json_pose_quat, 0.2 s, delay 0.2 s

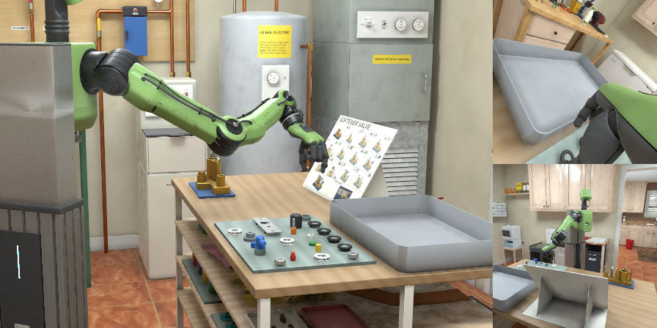R 429 -624 989, -5 -6 -100, -41 -91 8, 34, tips 15 13 124, 15 80 125, 6 44 74, -10 40 66. Base. Camera -1671 -1134 1401, 93 32 -18, 33 -95 0
{"arm": {"position": [0.429, -0.624, 0.989], "rotation": [0.037, 0.977, -0.210, -0.017], "gripper": 0.034, "thumb": [0.015, 0.013, 0.124], "index": [0.015, 0.080, 0.125], "middle": [0.006, 0.044, 0.074], "ring": [-0.010, 0.040, 0.066]}, "base": [0.000, 0.000, 0.000]}

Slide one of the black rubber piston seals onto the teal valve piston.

{"arm": {"rotation": [0.038, 0.977, -0.211, -0.018], "index": [0.016, 0.080, 0.125], "middle": [0.006, 0.044, 0.073], "ring": [-0.010, 0.040, 0.065]}, "base": [0.000, 0.000, -0.142]}
